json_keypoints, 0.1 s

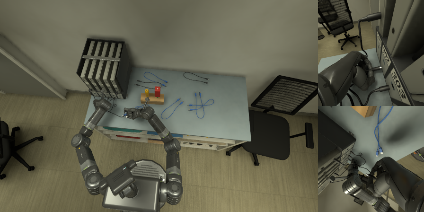R 551 176 160, 7 100 1, 9 0 -100, 0, tips 18 35 106, 19 55 108, 7 45 62, -10 43 56, -22 42 51. L 665 414 5, 49 -3 -87, 13 -99 11, 0, tips 17 -37 105, 20 -51 108, 6 -45 63, -10 -42 56, -22 -42 51. Base. Camera 159 -122 1354, 35 3 -93, 11 -99 1
{"right": {"points": [542.9, 56.5, 159.8, 550.6, 176.2, 170.5, 552.3, 176.2, 150.4], "thumb": [17.6, 34.8, 106.3], "index": [18.7, 54.9, 108.0], "middle": [6.6, 44.9, 62.0], "ring": [-10.0, 43.2, 56.0], "little": [-22.0, 42.0, 51.2]}, "left": {"points": [606.2, 417.3, 109.8, 666.0, 404.1, 6.2, 663.4, 423.8, 4.1], "thumb": [16.9, -36.6, 105.4], "index": [20.0, -51.3, 107.6], "middle": [6.5, -44.6, 63.1], "ring": [-10.1, -42.2, 56.0], "little": [-21.9, -41.9, 50.6]}, "base": [0.0, 0.0, 0.000]}

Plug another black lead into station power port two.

{"right": {"points": [543.0, 56.5, 159.7, 550.6, 176.2, 170.4, 552.3, 176.1, 150.4], "thumb": [18.7, 40.4, 103.9], "index": [19.7, 48.9, 104.7], "middle": [6.6, 44.2, 62.6], "ring": [-10.1, 43.5, 55.9], "little": [-21.6, 42.0, 51.1]}, "left": {"points": [608.6, 415.7, 113.1, 668.6, 402.3, 9.5, 665.9, 422.3, 7.4], "thumb": [18.4, -47.3, 99.5], "index": [21.2, -40.4, 100.3], "middle": [6.5, -44.6, 63.0], "ring": [-10.6, -41.7, 56.7], "little": [-21.5, -41.9, 50.5]}, "base": [0.0, -0.1, 0.000]}
